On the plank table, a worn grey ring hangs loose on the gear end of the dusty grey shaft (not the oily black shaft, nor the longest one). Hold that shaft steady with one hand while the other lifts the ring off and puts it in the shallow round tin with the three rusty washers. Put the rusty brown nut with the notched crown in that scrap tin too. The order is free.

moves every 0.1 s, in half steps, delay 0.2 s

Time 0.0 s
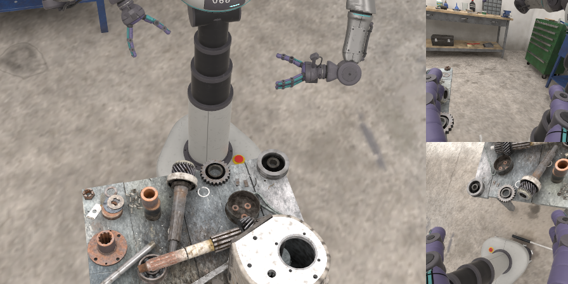C553 R471753516553573457419529449083t500450596i508549597m492549597e408751559 L552776517400507507507495600083t500550596i508451597m492451597e597732551

hold
R503502488502504501500 L492508498500500496500t500496500i500504500m500504500
R508506467505510503500 L483522494503498488500t500493500i500507500m500507500
R516514447509516505500 L471538487505496477500t500490500i500510500m500510500
R524522430512522507500 L459552482506496471500t500489500i500511500m500511500
R530528427515526509500 L453560481505494465500t500491500i500510500m500510500
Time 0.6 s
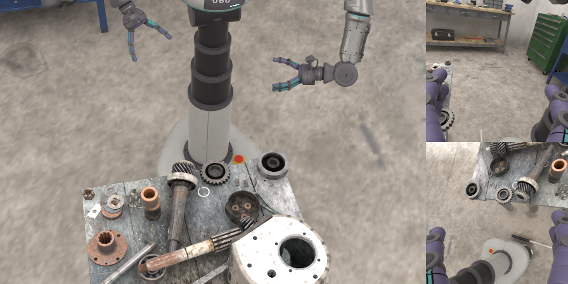C553 R472754511550575457416529454083t500450596i508549597m492549597e408748557 L549779516401513507506494600078t500545596i508456597m492456597e596732550

R535534435515528509500e543426437 L451562477503492464500t500493500i500504500m500504500
R533534438515528509500e553436436 L451560477500490465500t500497500i500500499m500500499
R531530434515530509500e562444437 L449560476499488467500t500493501i500509500m500509500
R530526432515530509500 L447556475496484467500t500505500i500501500m500501500
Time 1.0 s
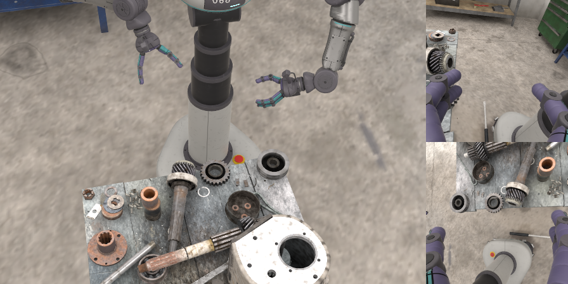C553 R479762495534584458406527478083t500450596i508549597m492549597e417728543 L538794510408540502497490599058t500534596i508465597m492465597e585733542

R532526433515528509500 L446552474493482470500t500502499i500501500m500501500
R531524442514526508500 L443544470489480472500t500500499i500501500m500501500
R526520450511522509500 L442538469485476474500t500498499i500499500m500499500
R520514463510518506500 L442528469482474480500
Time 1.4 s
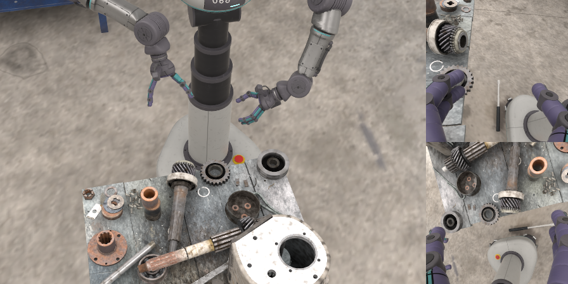C553 R484767482521590462402522498083t500450596i508549597m492549597e429721532 L528805505419558491485495599056t500536596i508468597m492468597e578735538

R516510474507512504500 L441520471482474484500
R509506485503508502500 L440510475481472489500
L447500475481472493500
L458488472480470497500
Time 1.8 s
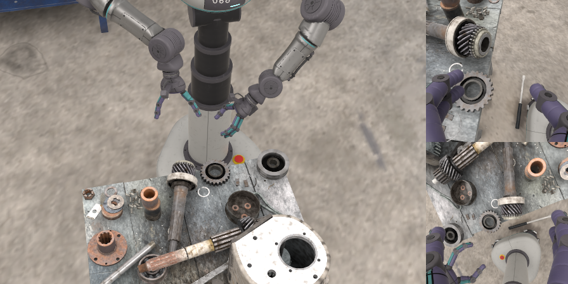C553 R488770474513593466402518511083t500450596i508549597m492549597e441720525 L514811499431565469467510594055t500533596i508468597m492468597e575742536

L456480473480468502500
L455476477480466506500
L459472482480466509500
L464466485481468512500
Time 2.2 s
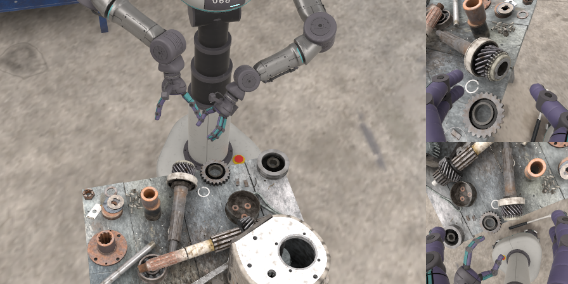C553 R489771474512593466402518512083t500450596i508549597m492549597e442720524 L504809493441560446448523582055t500533596i508467597m492467597e577765540

L467464489482470515500
L471464494483470516500
L476462497483470516500
L480460497485472517500
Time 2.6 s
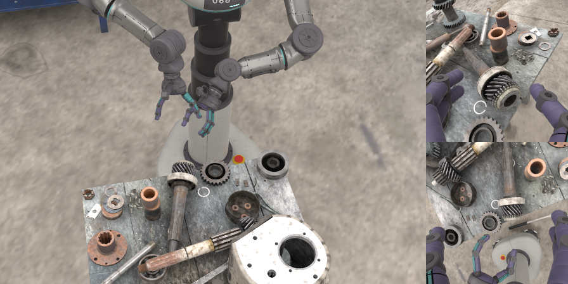C553 R489771474512593466402518512083t500450596i508549597m492549597e442720524 L496801490453545424426527562055t500533596i508467597m492467597e567777543

L484460500486472519500
L487460502487472520500
L490462505487472520500e464522513
L495462509489472522500e465520516
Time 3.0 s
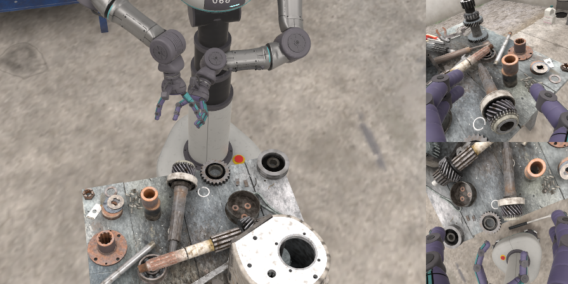C553 R489771474512593466402518512083t500450596i508549597m492549597e442720524 L493793489464533413413522544055t500533596i508467597m492467597e562781545

L499464509491472523500
R500500500 L501466510492474521500
L502470508494476517500
L500476507493480515500
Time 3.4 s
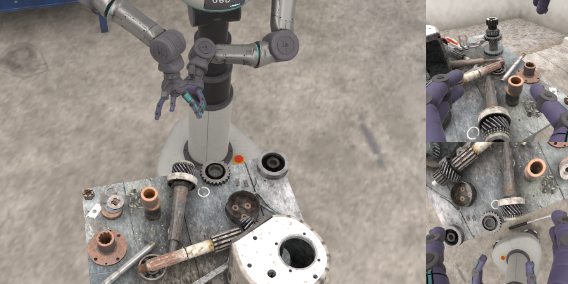C553 R489770474512593466402518512083t500450596i508549597m492549597e442720524 L492785491479521405403510523055t500533596i508467597m492467597e554784547

L501484505495486511500
L501490505499492506500
hold
L500498500
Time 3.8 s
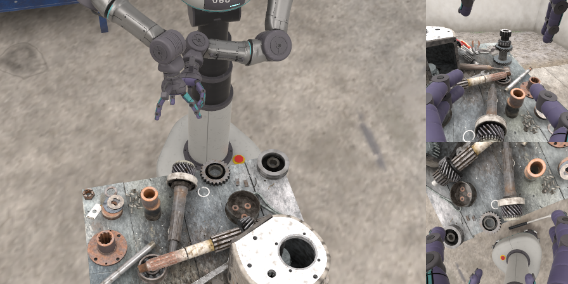C553 R489771474512593466402518512083t500450596i508549597m492549597e442720524 L493780492490516402401500510055t500533596i508467597m492467597e550785549

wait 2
R500502500 L500502500
R500510500e503510499 L500510500e499512502
R500520500e502522501 L500520500e499526502
R502528501e500534500 L500530500e500534500
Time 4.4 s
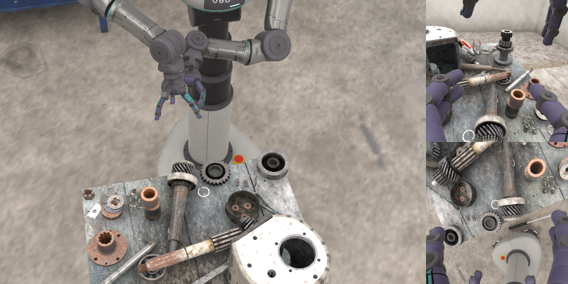C553 R489771474512593466402518512083t500450596i508549597m492549597e442720524 L493780492490516402400500510055t500533596i508467597m492467597e549786549

R502538501e501540498 L499540502e500538500
R500550500e501544498 L502548501e502542501
R500552500e501544498 L502550501e501544503
R500544500e500542500 L500546500e499542502
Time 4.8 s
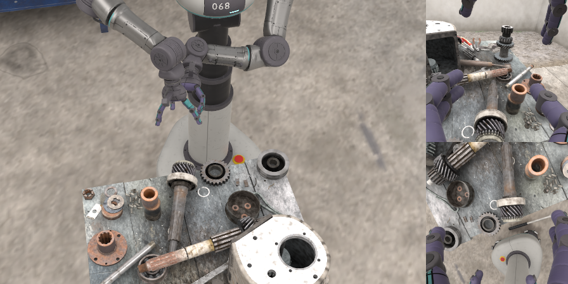C553 R489779474512593466402518512083t500450596i508549597m492549597e442729524 L493788492490516402400500510055t500533596i508467597m492467597e549794549

R499538502e500540500 L500540500e500540500
R499538502e500540500 L500540500e500540500
R500538500e500540500 L500538500e500540500
R502540501e501542498 L500540500e500540500
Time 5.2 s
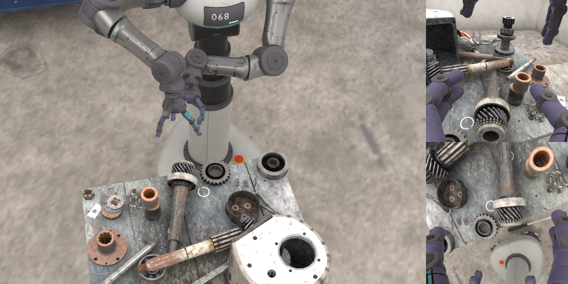C553 R488789474512593466402517512083t500450596i508549597m492549597e442738524 L493798492490516402400500510055t500533596i508467597m492467597e549803549

R502538501e500540500 L499538502e500540500
R500540500e500540500 L500540500e500540500
R500538500e500540500 L500538500e500540500
R500538500e500540500 L502538501e500540500
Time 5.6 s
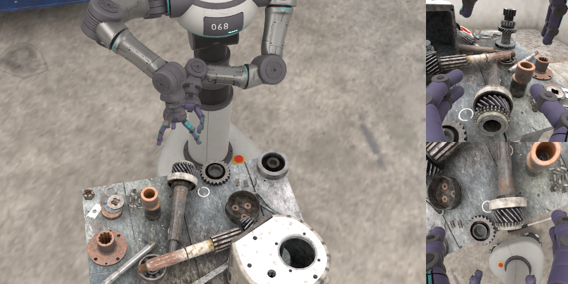C553 R489796474512593466402518512083t500450596i508549597m492549597e442744524 L493806492490516402400500510055t500533596i508467597m492467597e549810549

R499536502e500538500 L501536503e501540498
R499540502e500540500 L500540500e500540500
R500540500e501540498 L500540500e500540500
R500538500e501540498 L500538500e500540500
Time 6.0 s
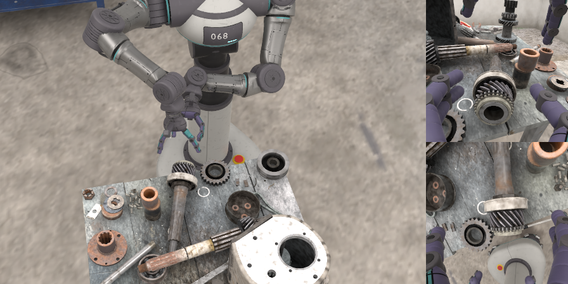C553 R489805474512593466402517512083t500450596i508549597m492549597e442753524 L493814492490516402400500510055t500533596i508467597m492467597e549818549

R500538500e500540500 L500538500e500540500
R500538500e500540500 L500538500e500540500
R502538501e500540500 L500538500e500540500
R502534501e502538501 L500534500e499538497
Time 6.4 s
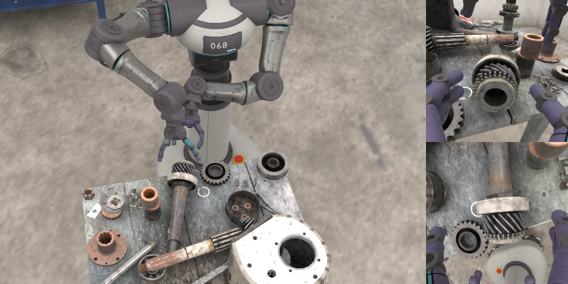C553 R489813474512593466402517512083t500450596i508549597m492549597e442762524 L493823492490516402400500510055t500533596i508467597m492467597e549827549

R500526500e501534503 L499526502e499534497
R500514500e499520502 L499514502e499522497
hold
hold
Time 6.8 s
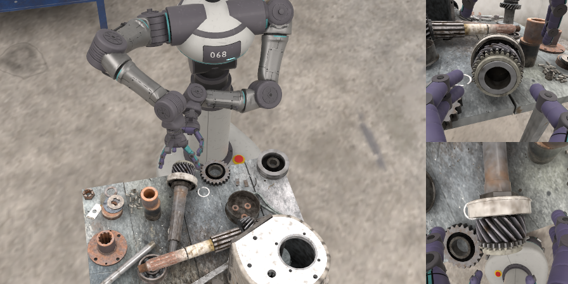C553 R489821474512593466402517512083t500450596i508549597m492549597e442770524 L493830492490516402400500510055t500533596i508467597m492467597e549835549

hold
hold
hold
R499516497502500501500 L501502494
R501534491 L500504488
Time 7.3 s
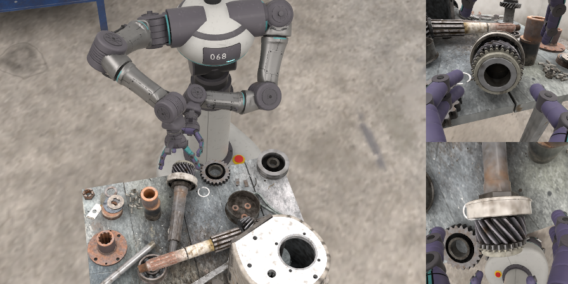C553 R489821474512593466402518512083t500450596i508549597m492549597e442771524 L493831492490516402400500510055t500533596i508467597m492467597e549836549

R503542488 L499504483
R505540489 L497504482497498501500
R505534489 L497504482
R504526490t500502500i500499500m500499500 L498504485
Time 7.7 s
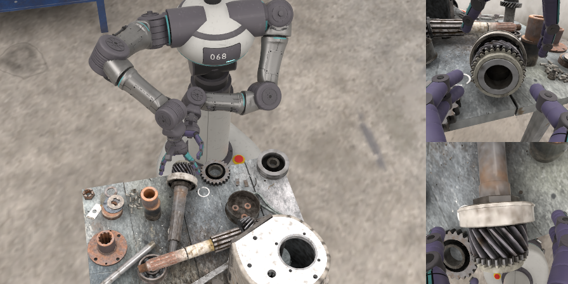C553 R489827472512593467402517512083t500450596i508549597m492549597e443773522 L493832490490516402400500510055t500533596i508467597m492467597e549836548

R500514496t500505500i500495500m500495500 L498502487
R500506500 L499502490
Rt500504500i500496500m500496500 L498502492
Rt500499500i500496500m500496500 L497502493
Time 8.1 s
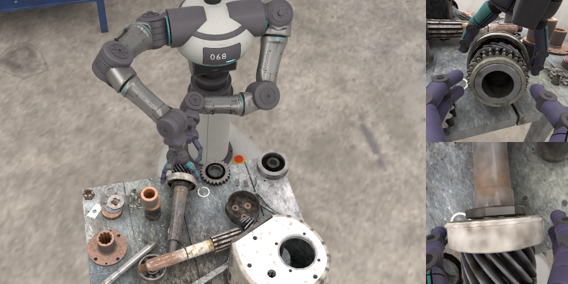C553 R490833470512593466402517512083t500452596i508547597m492547597e445776521 L492832486491515402400500509055t500533596i508467597m492467597e547834547

Ri500496500m500501500 L499500495
Ri500498500m500501500 L500500496
Rt500510502i500495501m500494501 L499500495
Rt500519503i500488502m500486502 L499500495
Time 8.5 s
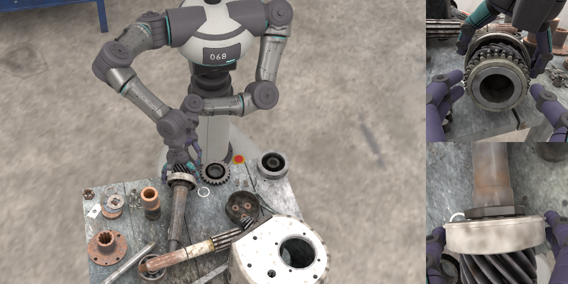C553 R489833471512593466402517512081t500452596i508543597m492545597e445776521 L492833484491515402400500509055t500533596i508467597m492467597e547834547

Rt500525502i500482502m500481502 L500500496
Ri500482502
Ri500481502m500481502
Lt500498500i500501500m500501500
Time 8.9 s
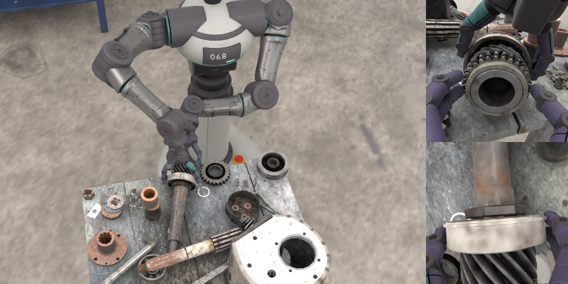C553 R490833471512593466402517512077t500455596i508542597m492543597e445776521 L492833483491515402400500509055t500533596i508467597m492467597e546833547

Rt500523501 Lt500495500i500505500m500505500
hold
Lt500501500m500499500
R500500500500498500500 Lt500501500i500500499m500501500
Lt500493500i500506500m500506500
hold
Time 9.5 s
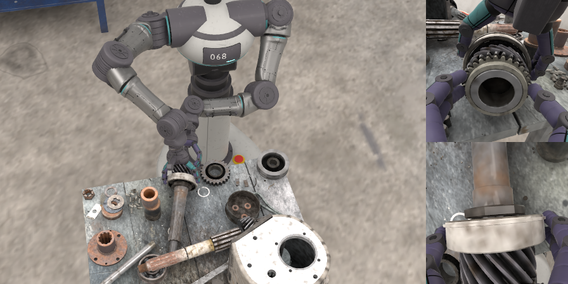C553 R490833470512593466402517512076t500455596i508541597m492543597e445776521 L492833483491515402400500509051t500531596i508471597m492469597e546833547

Lt500492500i500506500m500507500
Lt500491499i500507499m500508499
Lt500490499i500508499m500509499
Lt500488499i500509499m500510499
Lt500487498i500510499m500511499
Lt500485498i500511499m500512499
Lt500484497i500513498m500513499
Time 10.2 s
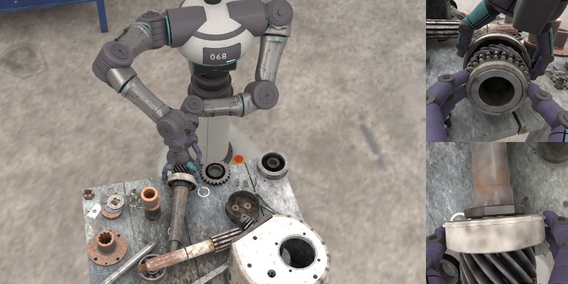C553 R490833470512593466402517512076t500454596i508541597m492543597e445776520 L492833483491515402400500509046t500529596i508473597m492471597e546833547

hold
Rt500525502i500483501m500483502 Lt500482496i500515497m500515498
hold
Lt500480496i500517497m500517498
Lt500479495i500518496m500518497
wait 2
L501500503
L500500504
L500500507
L501498510
L501498510
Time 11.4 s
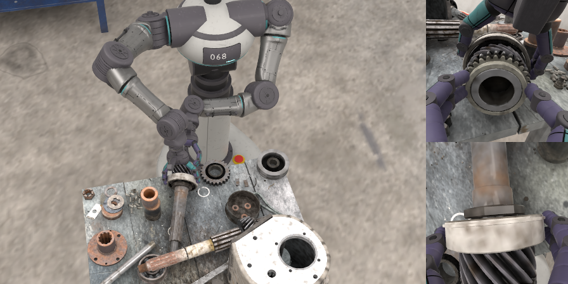C553 R490833470512593466402517512076t500454596i508541597m492543597e445776520 L492833484491515402400500509045t500529596i508473597m492471597e546833547

L500498512
L500498512
L502498513
L505496519502500501500
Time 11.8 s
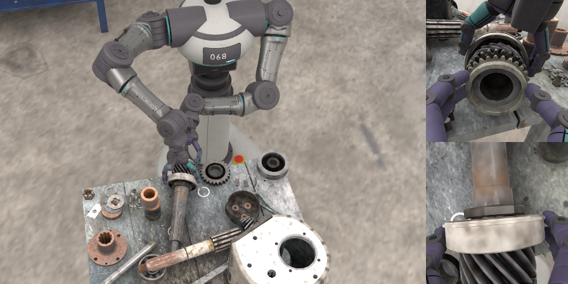C553 R490833470512593467402517511076t500454596i508541597m492543597e445776520 L492833486491515402400500509045t500529596i508473597m492471597e547834547

L511494523504500500500
L526490518513502498500
L545486511521504496500e536502499
L559484499529504494500e543496496
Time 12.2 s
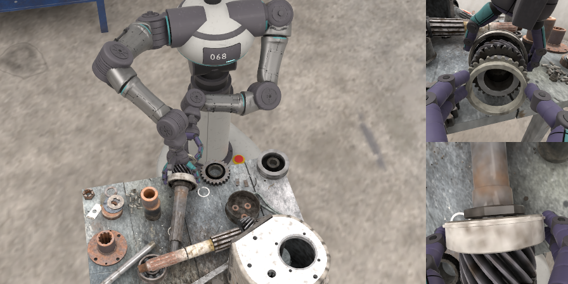C553 R490833470512593467402517511076t500454596i508541597m492543597e445776520 L493832490491517402400500509045t500528596i508473597m492471597e549835548

L567484487534504495500
L568484473535504496500
L568484462535504496500
L567486445536504494500
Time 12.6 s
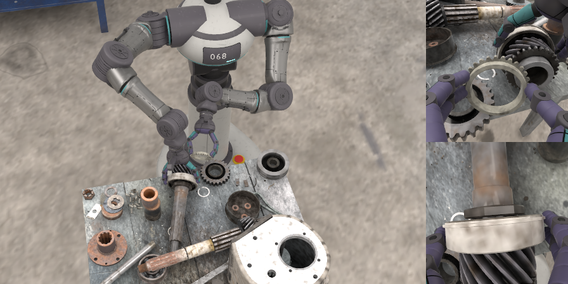C553 R490833470512593467402517511076t500454596i508541597m492543597e445776520 L505829490489537408401501512045t500528596i508473597m492471597e558834547

L565488432536504494500e518454474
L560490424534506495500e512442470
L553492420531506495500e509420466
L545492422525502497500e494416468
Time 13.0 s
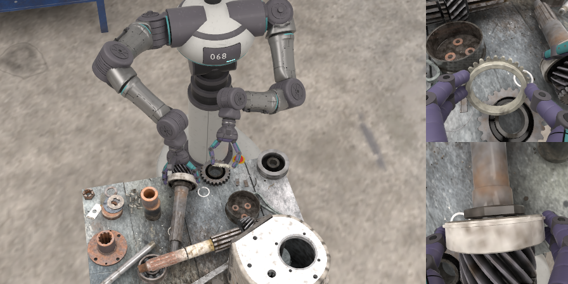C553 R490833470512593467402517511076t500454596i508541597m492543597e445776520 L519827478489560421401501515045t500528596i508473597m492471597e565825541

L536494430520502498500
L525496447515502498500
L517498464510500499500
L511500481505500499500
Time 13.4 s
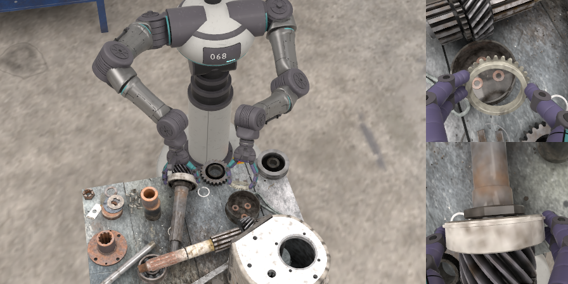C553 R490833470512593467402517511076t500454596i508541597m492543597e445776520 L530825460488576436402500519045t500528596i508473597m492471597e561807534

L504500493503500499500e494484499
hold
L502500501
L500502500
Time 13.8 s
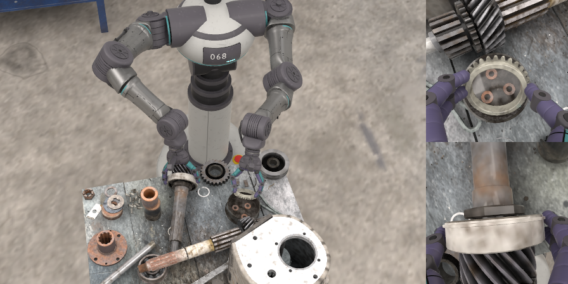C553 R490833470512593467402517511076t500454596i508541597m492543597e445776520 L532825457488578438402500519045t500528596i508473597m492471597e558803533

L499512497
L499522495
L500528493500498500500
L500530493
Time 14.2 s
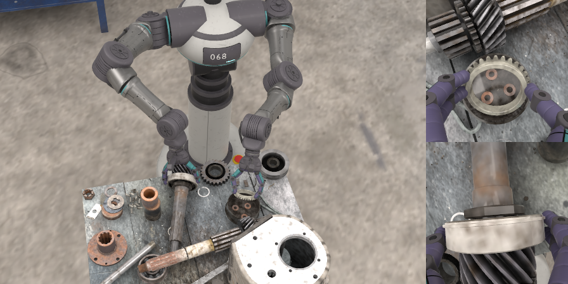C553 R490833470512593467402517511076t500454596i508541597m492543597e445776520 L532827456488578438402500518045t500528596i508473597m492471597e557803533

Rt500526502i500484501 L498526496
L498522499
L500518500
Rt500520502i500488501m500487501 L500516500t500484497i500514498m500513499
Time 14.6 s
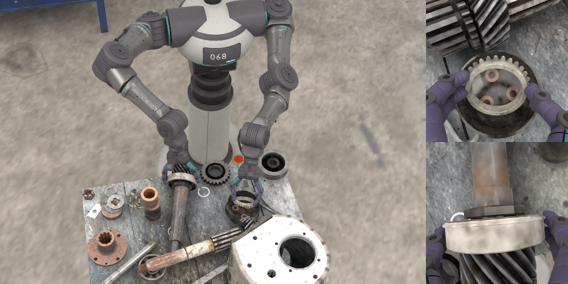C553 R490833470512593467402517511076t500454596i508541597m492543597e445776520 L532832455489578438402500518045t500528596i508473597m492471597e555804534

Rt500506502i500496501m500496501 Lt500494500i500505500m500505500
Rt500499500i500501500m500501500 L500502500t500501500i500499500m500499500
hold
Ri500501500m500501500 Lt500501500i500499500m500499500
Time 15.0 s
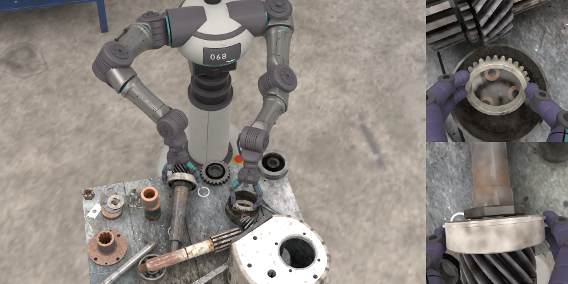C553 R490833470512593467402517511078t500453596i508542597m492543597e445776520 L532836455489578438402500518046t500529596i508473597m492470597e554806534

R499498502t500500501i500501500m500501500 Li500499500
Rt500498500i500503500m500503500 Lt500503500i500497500m500497500
Rt500497500i500505500m500504500 Lt500504500i500495500
Ri500505500m500504500 Lt500503500i500496500m500498500
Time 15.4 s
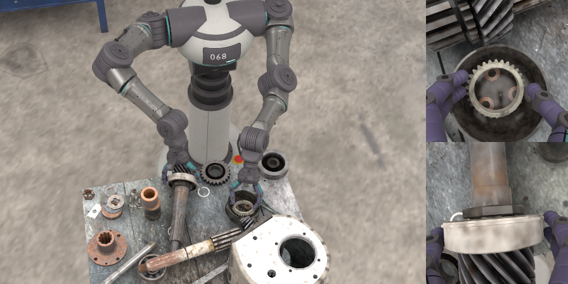C553 R490833470512593467402517512081t500451595i508543597m492544597e445776521 L532836455489578438402500518049t500530596i508472597m492469597e554806534

Rt500500501
hold
hold
Rt500502501
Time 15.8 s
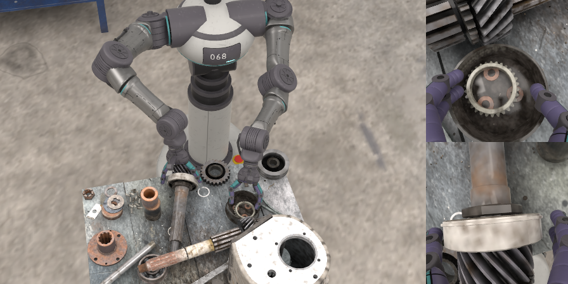C553 R490833471512593467402517512083t500448595i508549597m492549597e445776521 L532836455489578438402500518055t500534596i508467597m492467597e554806534

R499496502t500503501 L499496502
R498476508 L501480503
R491456515t500503500 L503462507
R474446515501502503500t500500499 L515458521503496499500
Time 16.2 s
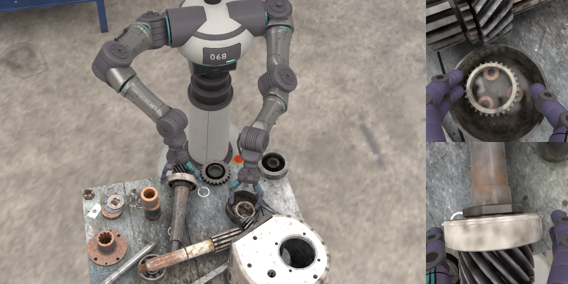C553 R490832471512593467402517512083t500450596i508549597m492549597e444775521 L532835455489578438402500518055t500534596i508467597m492467597e555805534

R454446510500504504500t500501500i500499500m500498500 L529462537505494499500
R429458501500504507500t500504500i500495500m500495500 L548468555510490499500
R405472494501506510500t500508500i500492500m500492500 L559470571513486501500
R396484490501506510500t500510500i500490500m500490500 L565468577514484499500
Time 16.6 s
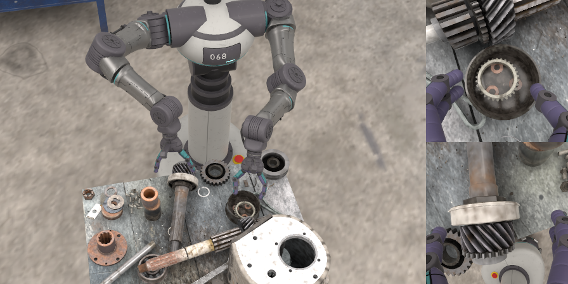C553 R484822473510594466402515513083t500451596i508549597m492549597e440771525 L535828459491579440401500516055t500534596i508467597m492467597e563805534

R394494489501506510500t500510499i500490499m500489499 L564466579514486499500
R394506489501508510500t500508500i500490500m500489500 L561468580514486499500e575482531
R393514491501508510500t500507500i500490500m500489500 L561468577514486499500e574466536
R395524492500506512500t500505500i500489500m500489500 L555472571514486499500e568458539
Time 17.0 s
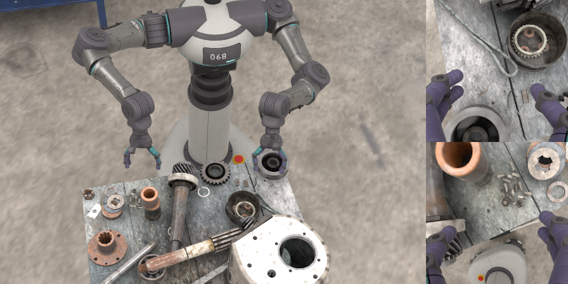C553 R462818471502594467402509517065t500461596i508538597m492538597e430773531 L549821475497585447400499505055t500534596i508467597m492467597e580807539

R400534491500506512500t500505500i500489500m500489500 L549476562513488498500e556464539
R414536492501506510500t500506500i500489500m500488500 L536480548510492499500e541468529
R426536495500506507500t500507500i500489500m500488500 L524486533507494500500e526474523
R444530496500504504500t500508500i500494500m500495500 L513492517e513484513
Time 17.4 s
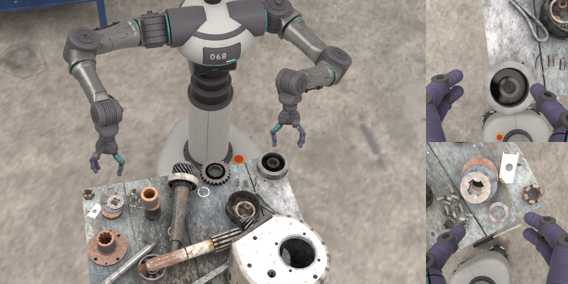C553 R440824469493594467403501522046t500468596i508526597m492525597e423778535 L561815491502590456400500494055t500534596i508467597m492467597e594799547

R462524498501502503500t500509500i500494500m500495500
R482514498t500510500i500496500
Rt500502499i500497499m500497499
R500498500499500502500t500508498i500492498m500492498
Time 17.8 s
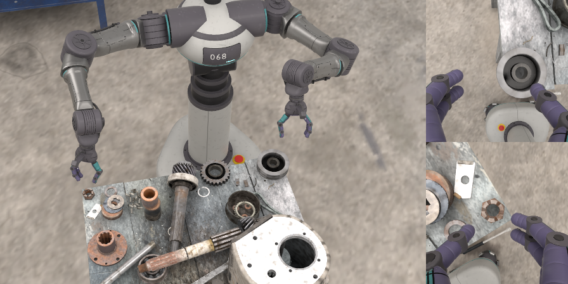C553 R427830468489594468403497525028t500477596i508517597m492516597e421782536 L564814495504591459400500492055t500534596i508467597m492467597e598795550

Rt500503500i500499500m500499500
Rt500503500i500498500m500498500
R500502500t500499501i500502501m500503501
R499512497t500501500i500501500m500501500
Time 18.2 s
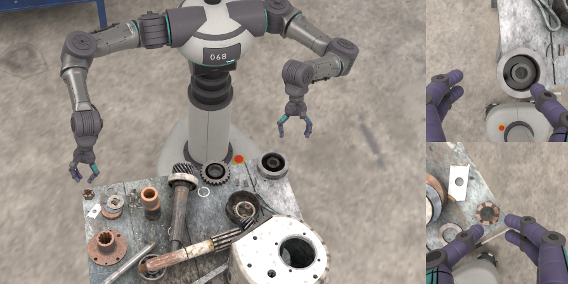C553 R426831468488594468403496525015t500485595i508511596m492510596e421782536 L564814495504591459400500492055t500534596i508467597m492467597e598795550

R497522493i500502500m500502500
R494528491
R494530491499500497500t500501500i500501500
R496528495
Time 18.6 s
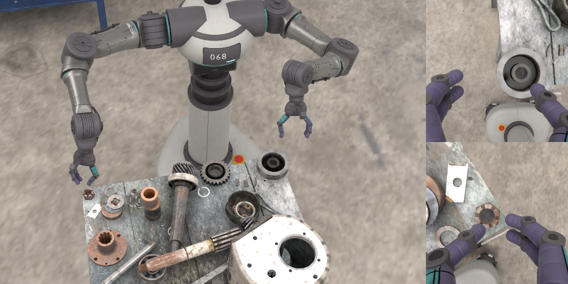C553 R426833468488594468403496525016t500485596i508512597m492512597e421783535 L564814495504591459400500492055t500534596i508467597m492467597e598795550

R498524496500500500500
R499520497
R498518499t500501500i500499500m500499500
R500512500t500503499i500498499m500498499
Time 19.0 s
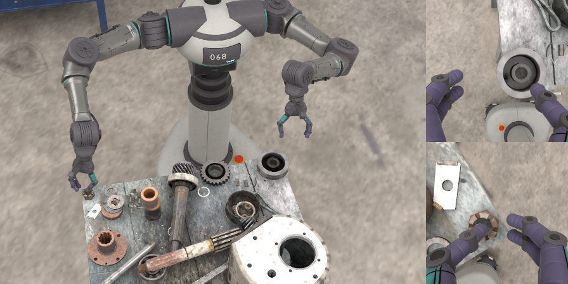C553 R425840466489594468403497525016t500486596i508513597m492513597e423786533 L564814495504591459400500492055t500534596i508467597m492467597e598795550

R500506500t500507497i500494498m500495498
R500502500t500501500i500499500m500500501
Rt500504499i500497499m500497499
Rt500506498i500496499m500495499
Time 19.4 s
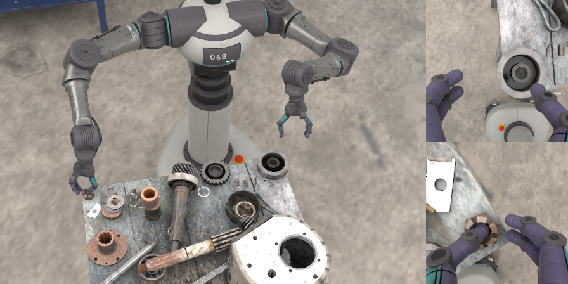C553 R425842466489594468403497525011t500489595i508511596m492511596e423786533 L564814495504591459400500492055t500534596i508467597m492467597e598795550

Rt500510496i500492497m500491497
Rt500509496i500492497m500492497
Rt500508497i500493498m500493498
hold
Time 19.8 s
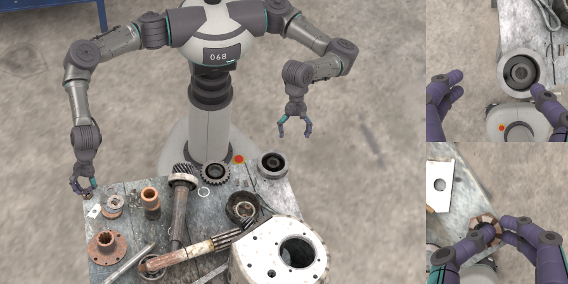C553 R425843466489594468403497525002t500494593i508507595m492508595e423786533 L564814495504591459400500492055t500534596i508467597m492467597e598795550

Rm500493497
Rt500509496i500493498m500492497
hold
Ri500493497
